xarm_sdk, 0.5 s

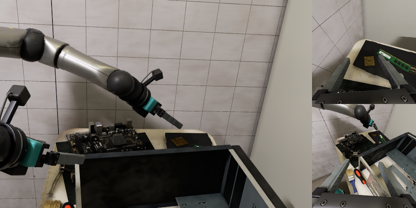R 346 -22 234, 41 72 -57, 87 -50 -1, 80. L 627 344 104, 69 33 -64, 44 -90 1, 79. Camera 437 -597 636, 13 88 -45, 99 -11 8
right.set_servo_cartesian([345.6, -22.0, 234.0, -178.8, -55.4, 59.0])
right.set_gripper_position(850)
left.set_servo_cartesian([627.3, 344.4, 103.6, 179.1, -50.0, 26.7])
left.set_gripper_position(836)

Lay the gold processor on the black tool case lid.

right.set_servo_cartesian([345.8, -22.1, 233.8, -178.9, -55.4, 59.0])
left.set_servo_cartesian([599.3, 348.1, 130.6, 179.0, -49.7, 26.8])
left.set_gripper_position(850)
